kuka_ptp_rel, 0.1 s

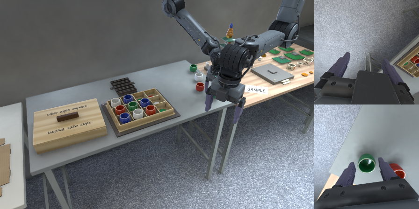R joints -7 15 -89 76 14 -60 -124, -1 -9 49, 0 0 -100, 34 -94 0, 66. L joints -3 1 -8 101 7 -98 2, 415 207 268, 0 0 -100, 0 -100 0, 94. Torso joints 753. Base. Camera 1028 411 770, -62 -50 -61, -62 78 0

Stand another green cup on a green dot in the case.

R: PTP_REL {A1 0.01, A2 -0.11, A3 -0.01, A4 -0.11, A5 -0.01, A6 0.01, A7 0.02}
